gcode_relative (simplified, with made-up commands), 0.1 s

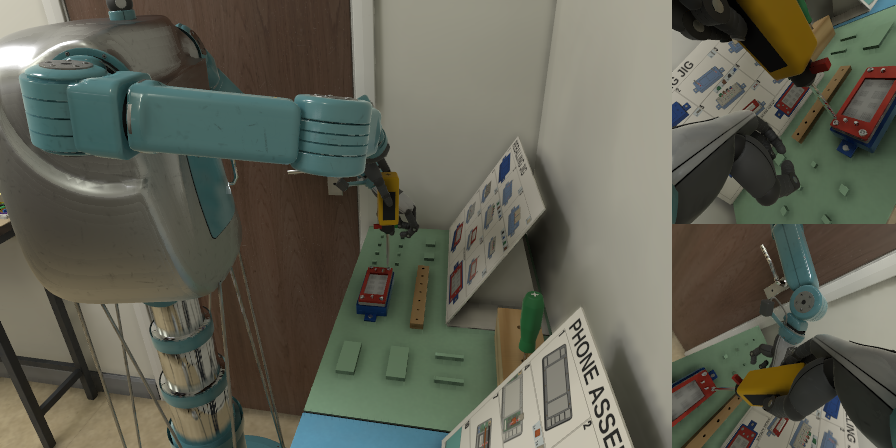R 448 114 219, 35 -3 -93, 9 100 0, 36, tips 17 20 124, 21 70 125, 3 72 125. L 482 198 70, 0 -1 -100, -84 54 -1, 5, tips 17 -32 107, 18 -61 107, 7 -44 74. Base. Camera 328 -820 624, 1 89 -45, 100 -4 -6

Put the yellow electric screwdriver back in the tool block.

T1 G91 G1 X1.5 Y-2.8 Z7.9 A0.0 B0.0 C0.0 S21.6
T2 G91 G1 X0.0 Y0.0 Z0.0 A0.0 B0.0 C0.0 S5.4
